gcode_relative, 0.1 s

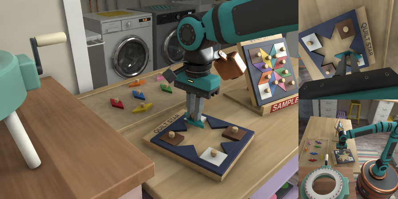R 633 124 72, 0 0 -100, 97 25 0, 13. Base. Camera 185 498 418, 78 -41 -46, -48 -88 -3

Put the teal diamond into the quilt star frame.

G91 G1 X0.2 Y-0.4 Z-7.7 A0.0 B0.0 C0.0 S0.5
